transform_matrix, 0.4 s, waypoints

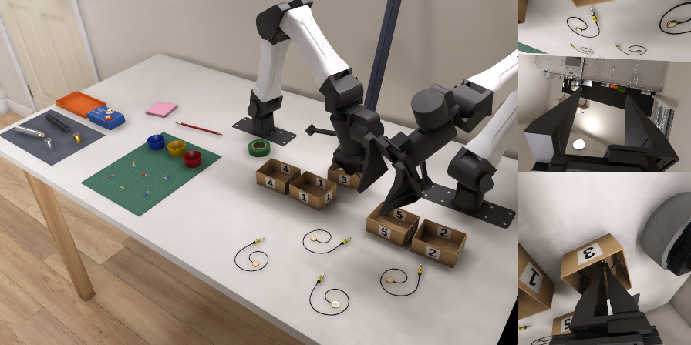R 119 23 18, -26 21 -94, -97 -4 25, 6. L 315 184 139, 78 -43 -45, 49 87 1, 75. Camera 1007 500 773, -60 -53 -60, -62 78 -7
right matrix: -0.018 -0.966 -0.256 0.119 -0.976 -0.038 0.215 0.023 -0.217 0.254 -0.943 0.018; gripper: 0.006
left matrix: -0.391 0.489 0.780 0.315 0.228 0.872 -0.432 0.184 -0.892 0.009 -0.453 0.139; gripper: 0.075

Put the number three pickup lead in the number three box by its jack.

right matrix: -0.020 -0.966 -0.260 0.118 -0.978 -0.034 0.204 0.020 -0.206 0.258 -0.944 0.018; gripper: 0.021
left matrix: -0.391 0.489 0.780 0.315 0.228 0.872 -0.433 0.184 -0.892 0.009 -0.453 0.139
